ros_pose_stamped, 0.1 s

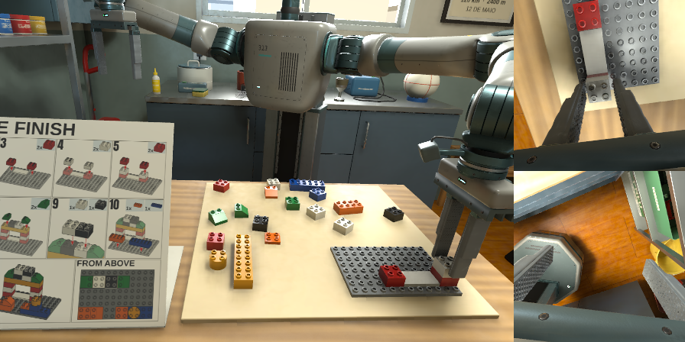R 484 -359 271, 0 0 -100, 0 -100 0, 128. L 642 555 57, 0 0 -100, -87 -50 0, 39. Base. Camera 1198 438 399, -83 -39 -39, -44 90 5
right_pose: {position: {x: 0.4836, y: -0.3585, z: 0.2714}, orientation: {x: 1.000, y: 0.000, z: -0.001, w: 0.000}}
right_gripper: {position: 0.1280}
left_pose: {position: {x: 0.6421, y: 0.5548, z: 0.0573}, orientation: {x: -0.866, y: 0.501, z: 0.001, w: 0.002}}
left_gripper: {position: 0.0393}
base: {forward: 0.0000, left: 0.0000, turn_left: 0.000}

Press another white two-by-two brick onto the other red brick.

right_pose: {position: {x: 0.4837, y: -0.3585, z: 0.2713}, orientation: {x: 1.000, y: 0.000, z: 0.000, w: 0.000}}
left_pose: {position: {x: 0.6359, y: 0.5391, z: 0.0834}, orientation: {x: -0.880, y: 0.476, z: 0.001, w: 0.001}}
left_gripper: {position: 0.0430}
